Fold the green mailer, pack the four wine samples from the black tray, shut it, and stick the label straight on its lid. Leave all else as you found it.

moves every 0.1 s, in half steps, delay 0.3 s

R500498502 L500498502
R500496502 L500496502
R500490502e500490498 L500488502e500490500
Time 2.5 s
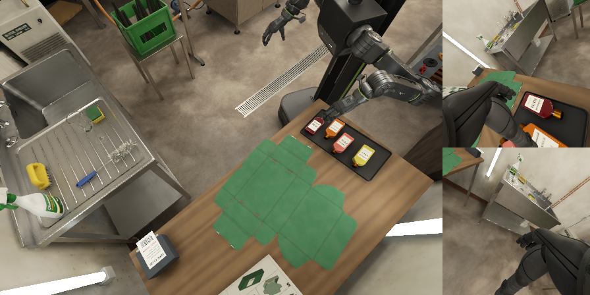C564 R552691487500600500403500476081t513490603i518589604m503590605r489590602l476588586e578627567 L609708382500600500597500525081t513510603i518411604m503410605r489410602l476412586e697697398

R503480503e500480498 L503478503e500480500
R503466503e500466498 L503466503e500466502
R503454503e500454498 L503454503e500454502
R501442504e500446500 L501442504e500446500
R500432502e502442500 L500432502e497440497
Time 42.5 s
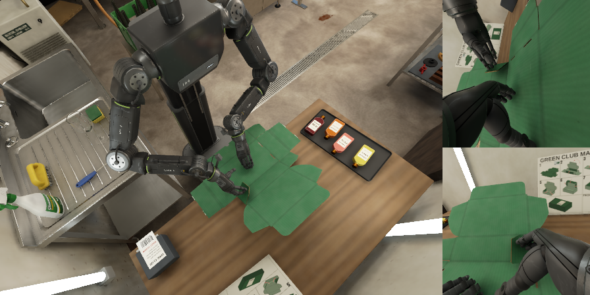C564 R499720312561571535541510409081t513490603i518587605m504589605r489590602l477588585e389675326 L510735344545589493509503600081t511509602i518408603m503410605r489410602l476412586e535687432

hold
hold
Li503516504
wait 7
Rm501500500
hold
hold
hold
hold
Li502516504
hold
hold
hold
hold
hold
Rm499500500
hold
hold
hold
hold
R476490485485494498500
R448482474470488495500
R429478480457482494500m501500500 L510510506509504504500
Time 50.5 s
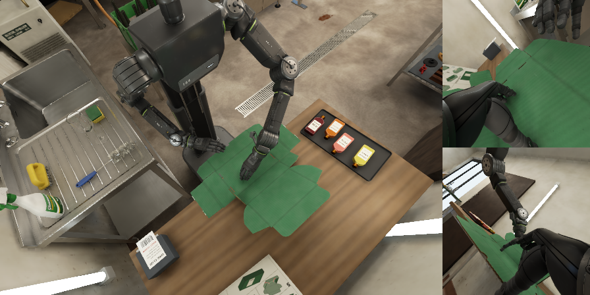C564 R475729355571567479564426481081t513490603i518588605m504590605r489590602l477588585e379679405 L511736330502600497573501569081t513511602i518411604m501402603r489410602l476412586e551667412

Lm503520504
Lm503520504
R503502495 Lt499495501m503521504
R512510483e503514477 Lm503520504
R521514470e504524456 Lm503519504
R528508462e498524443 Lm503518503
R526492463e490518441
R520470472
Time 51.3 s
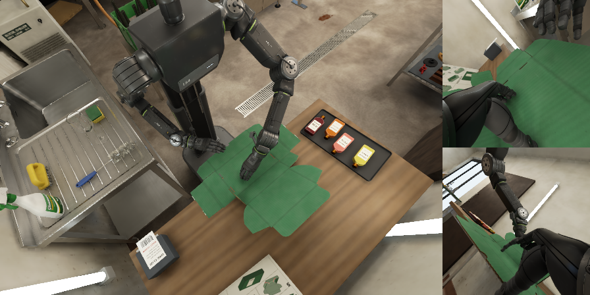C564 R476730354572567479564425481081t513490603i518588605m504590605r489590602l477588585e379681403 L510735330502600495573502569081t513509603i518411604m503411604r489410602l476412586e551668412

R514452482 L502524508m501512503
R516436482
R524428471t494506502 Lm501511504
R538426454t493507502 Lm501510504
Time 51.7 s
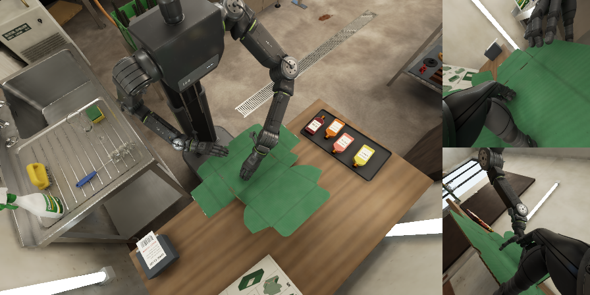C564 R479728349571567479564426481081t517486602i518588605m504590605r489590602l477588585e377682395 L510735330501600495572502569081t513508603i518411604m504414605r489410602l476412586e551668412

R551430438t492510503 Lt501499500m501509504
R561448423t491513504 Lt501501500
R568470415t491513504 Lt500503500m502508503
R566494418t492512503 Lt500503500
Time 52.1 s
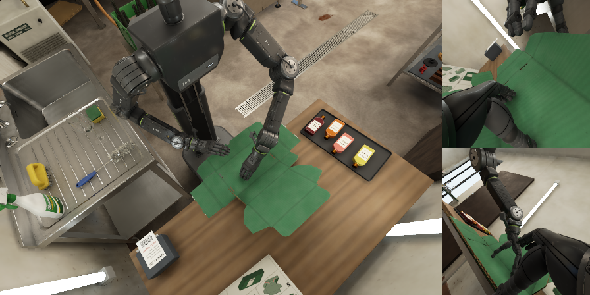C564 R483716345571567479564426480081t517483601i518588605m504590605r489590602l477588585e373682385 L510735330501600495572503569081t512507603i518411604m503413606r489410602l476412586e551668412

R550508436t493511503 Lt500502500m501507502
R511502485t494510502 Lm501506502
R466494529 Lt500501500
R423498546 Lm500505503
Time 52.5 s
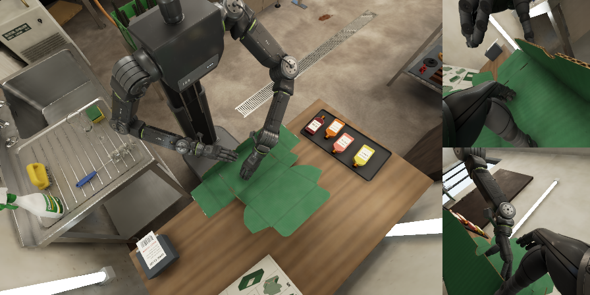C564 R491713334571567479564426481081t512489603i518588605m504590605r489590602l477588585e378687368 L510735330501600495572503569081t513510603i518411604m504413606r489410602l476412586e551668412

R396510530t498505501 Lm500504503
R386524489t499501500 Lm499504503
R387530450t500498499
R392532421t500497499e467470506 Lm500504502
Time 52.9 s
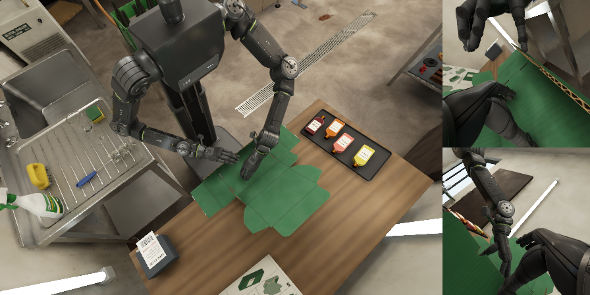C564 R484713338571567479564426481079t509497605i518588605m504590605r489590602l477588585e372683376 L511735330501600495573503569081t513511603i518411604m504413606r489410602l476412586e551668412

R407526407t501496499e478480485 Lm500503502
R451510409t501496499
R498494418t502497499 Lm500502502
R542484428t501498499
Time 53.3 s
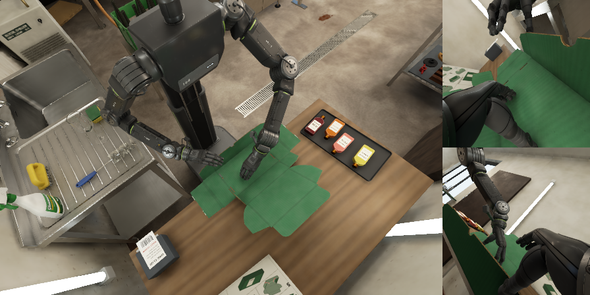C564 R469717331572567479564426481081t510494604i518588605m504590605r489590602l477588585e366678379 L511735330501600495573503569081t512511603i518411604m504412605r489410602l476412586e551668412

R566484443t501499499 Lm500501502
R581484462t500501500
R586484483t500502500
R587484510t500503501 Lm499500502
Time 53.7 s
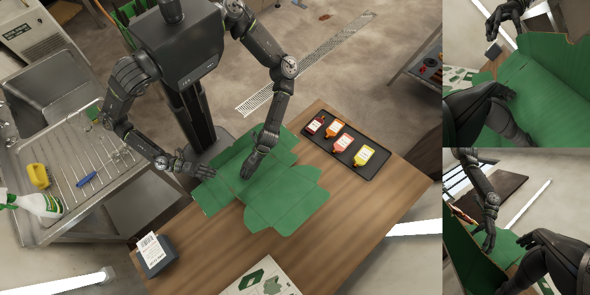C564 R468717319572567479564425481081t513489603i518588605m504590605r489590602l477588585e367679369 L510735330501600495573503569081t512511603i518411604m504412605r489410602l476412586e551667412

R580484532t500504501
R567486554t500505501 Lm499499502
R550490560t501505501 Lt501499500
R532494548t501503501
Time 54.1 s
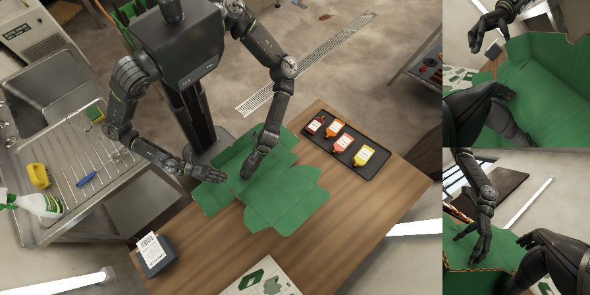C564 R481714316571567479564426481081t512490602i518588605m504590605r489590602l477588585e373683361 L511735330501600495573503569081t513511603i518411604m504412605r489410602l476412586e551667413

Rt501500500 Lm499498503
R506500509
hold
Rt502500500
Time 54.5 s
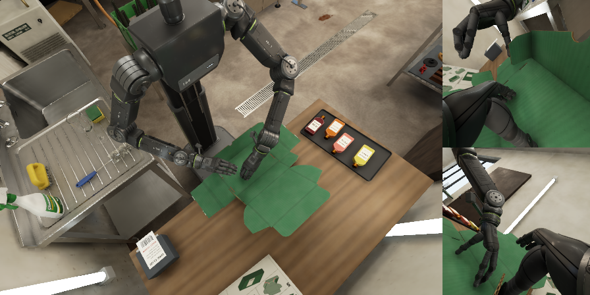C564 R489712325571567479564426481081t512494603i518588605m504590605r489590602l477588585e376685363 L511735330501600495573503569081t513510603i518411604m504411605r489410602l476412586e551667412

Lm498498501
hold
hold
R499502494 Lt500499500
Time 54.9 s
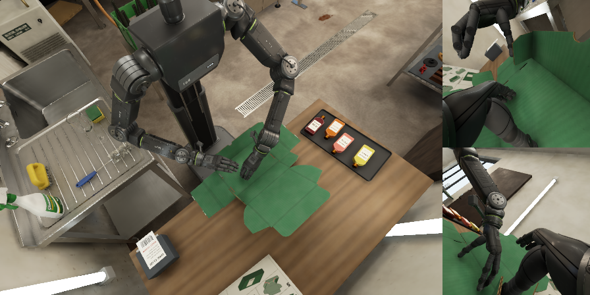C564 R490712325571567479564426481081t513493603i518588605m504590605r489590602l477588585e376685363 L511735330501600495573503569081t513510603i518411604m504411606r489410602l476412586e551667413

R498504492 Lm498497501
Lt500498500
Lt501498500
Rt501500500 Lt501497500
R499502496 Lt501497501
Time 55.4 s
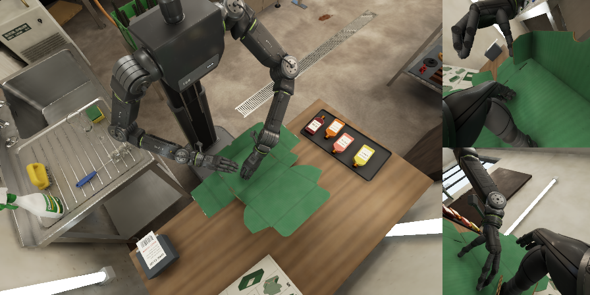C564 R489713325571567479564426481081t513493603i518588605m504590605r489590602l477588585e376685363 L511735331501600495573503569081t513509603i518411604m503411605r489410602l476412586e551667413

hold
hold
hold
hold
hold
Lm498497501
hold
hold
Lt501498500
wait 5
